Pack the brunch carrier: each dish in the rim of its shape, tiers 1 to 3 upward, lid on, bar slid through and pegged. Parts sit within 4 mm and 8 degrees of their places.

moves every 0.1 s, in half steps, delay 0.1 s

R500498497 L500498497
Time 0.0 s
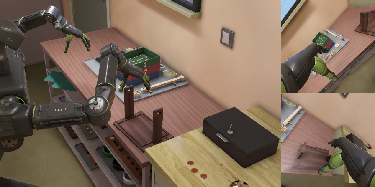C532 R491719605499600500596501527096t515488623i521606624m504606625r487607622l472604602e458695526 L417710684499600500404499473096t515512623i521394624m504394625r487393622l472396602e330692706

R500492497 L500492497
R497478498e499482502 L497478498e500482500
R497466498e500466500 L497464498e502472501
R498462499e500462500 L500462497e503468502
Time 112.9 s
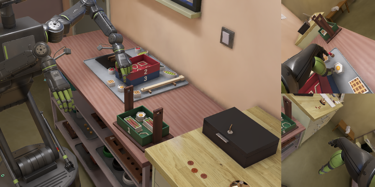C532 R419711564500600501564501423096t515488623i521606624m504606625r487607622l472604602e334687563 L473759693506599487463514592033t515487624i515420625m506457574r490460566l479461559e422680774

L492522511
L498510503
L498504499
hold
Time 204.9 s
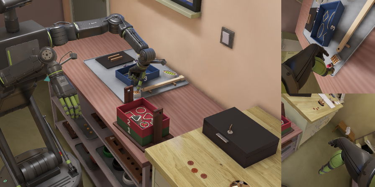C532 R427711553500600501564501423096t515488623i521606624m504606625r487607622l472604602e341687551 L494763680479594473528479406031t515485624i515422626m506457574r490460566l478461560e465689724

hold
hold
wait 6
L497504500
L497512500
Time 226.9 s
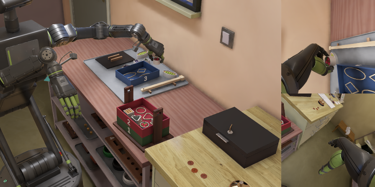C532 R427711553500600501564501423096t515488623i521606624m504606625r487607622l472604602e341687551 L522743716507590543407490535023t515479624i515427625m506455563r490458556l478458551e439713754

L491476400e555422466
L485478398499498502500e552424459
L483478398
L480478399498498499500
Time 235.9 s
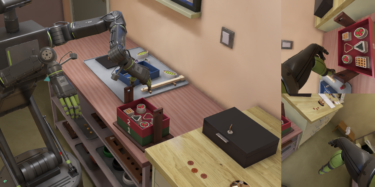C532 R427711553500600501564501423096t515488623i521606624m504606625r487607622l472604602e341687551 L499728621504590544404492526048t515495626i517409627m505454596r490460566l479461559e467670682

Li505489498m502454520
Lm502473502
Lm500488499
Li501499500
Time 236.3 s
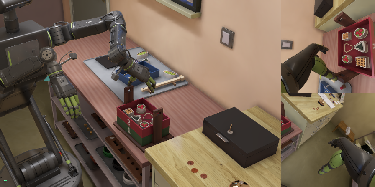C532 R427711553500600501564501423096t515488623i521606624m504606625r487607622l472604602e341687551 L499728621504590544404492526096t515511623i523395624m506400626r490460566l479461559e467670682

hold
Lm500499500
hold
L499496504500502500500t500484501i500511501m500512500
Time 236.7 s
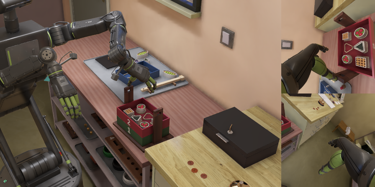C532 R427711553500600501564501423096t515488623i521606624m504606625r487607622l472604602e341687551 L499728621504590544404492526096t515512623i524395625m506393626r490460566l479461559e467670682

L502492511i500513501
L510490527500506500500t500486501i500512500m500511500
L517494547500512500500t500489500i500510500m500511500
L527500569500516500500t500494500i500511500m500512500e505508578
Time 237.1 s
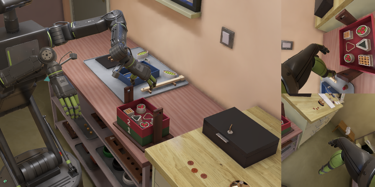C532 R427711553500600501564501423096t515488623i521606624m504606625r487607622l472604602e341687551 L501727625505590543405491530073t515496624i524409626m506406626r490460566l479461559e467670686

L534508586500518500500t500494500i500511500m500512500e502516596
L538516594500520500500t500496500i500503500m500505500e497528606
L537520599500522500500t500496500i500503500m500505500e490536606
L534518599500522500500
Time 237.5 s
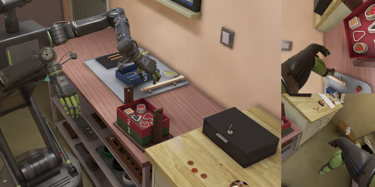C532 R427711554500600501564501423096t515488623i521606624m504606625r487607622l472604602e341687551 L510730644511590542410491543055t515489625i524419626m506418626r490460566l479461559e467674707

L533518598500522500500t500499500i500502500m500502500
L529520600500522500500t500494499i500504499m500504499r500500499l500500499
L527520602500524500500t500498500i500502500m500502500r499500500l501500500
L525518602501524498500t501493499i500504499m500504499r500500499l500500499
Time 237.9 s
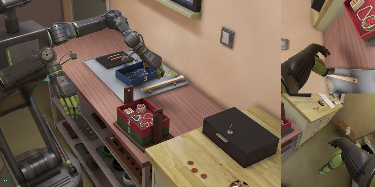C532 R427711553500600501564501423096t515488623i521606624m504606625r487607622l472604602e341687551 L517735666518590539419490558048t515485624i524422625m506422625r490460566l479461559e461685730

L521518604501522498500t500502500i500499500m500499500r500500501l500500501
L515520605500522500500i500498500
L511520604500524500500e440560558
L507520606501524498500e440558548
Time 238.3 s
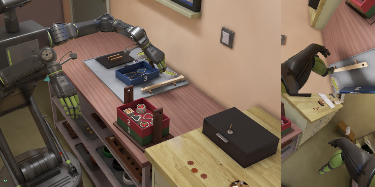C532 R427711553500600501564501423096t515488623i521606624m504606625r487607622l472604602e341687551 L522740689524590535431491572048t515485624i524422625m506422625r490460566l478461560e449698747

L502520606501524498500e437556543
L498520608500524500500
L494522607500524500500
L490520606501524498500
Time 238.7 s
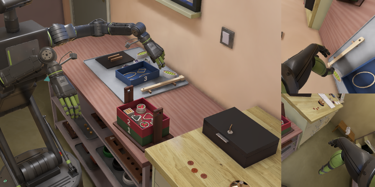C532 R427711553500600501564501423096t515488623i521606624m504606625r487607622l472604602e341687551 L522745712530591529445491583049t515485624i524421625m506422625r490460566l478461560e436710757

L484518607503524500500e455530517
L480518606503524500500e463530510
L478520605500524500500e467522508
L476520604500522500500e475514507
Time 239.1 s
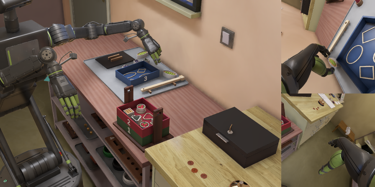C532 R427711553500600501564501423096t515488623i521606624m504606625r487607622l472604602e341687551 L519750736535590524461491592049t515485624i524421625m506422625r490460566l478461560e425717761

L472520603503522500500e484508505
L469518604503522500500e490504503
L467518602502522501500
L469522596500522500500
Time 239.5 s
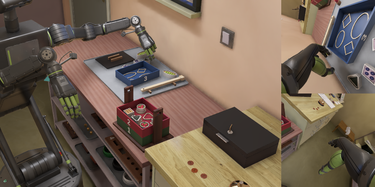C532 R427711553500600501564501423096t515488623i521606624m504606625r487607622l472604602e341687551 L513755759538591518476491597049t515485624i524421625m506421625r490460566l478461560e420719763

L472524586501520498500
L477524570503516500500
L482524549503510500500
L490518527503506500500
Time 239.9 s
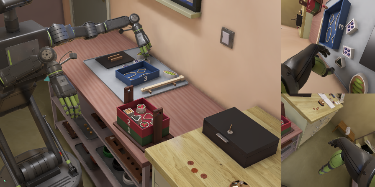C532 R427711554500600501564501423096t515488623i521606624m504606625r487607622l472604602e341687551 L508761776541591512490491599049t515485624i524421625m506422625r490460566l478461560e423717762

L495512511502502501500
L497506500
hold
hold
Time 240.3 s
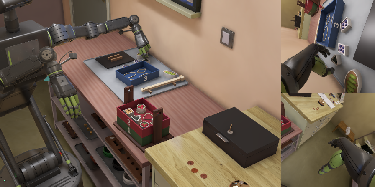C532 R427711554500600501564501423096t515488623i521606624m504606625r487607622l472604602e341687551 L507764779540591512492491599049t515485624i524421625m506421625r490460566l478461560e425716762

L498496499
hold
hold
hold
L500496497
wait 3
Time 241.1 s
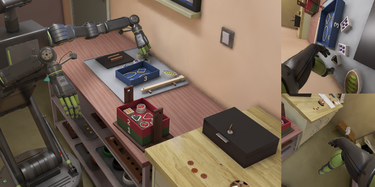C532 R427711554500600501564501423096t515488623i521606624m504606625r487607622l472604602e341687551 L507763779540591512491490599049t515485624i524421625m506421625r490460566l478461560e425716762

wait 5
L498504499
L500512497
L500522497
L498530499
